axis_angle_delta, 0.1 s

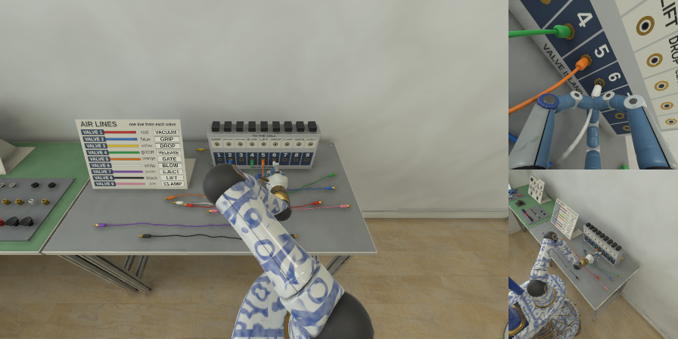R 641 59 911, 98 1 -21, 11 -87 48, 0, tips 0 -7 132, 4 3 133, -7 4 132. Base. Head 0 48. Camera 19 151 1594, 67 0 -74, 0 -100 0

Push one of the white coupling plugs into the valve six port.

position: 0.6 0.0 0.1; gripper: 2.8; thumb: 0.0 2.2 -2.1; index: -2.7 -1.6 -3.5; middle: 2.9 -1.6 -3.3
base: 0.0 0.0 0.0
head: -0.1 0.0
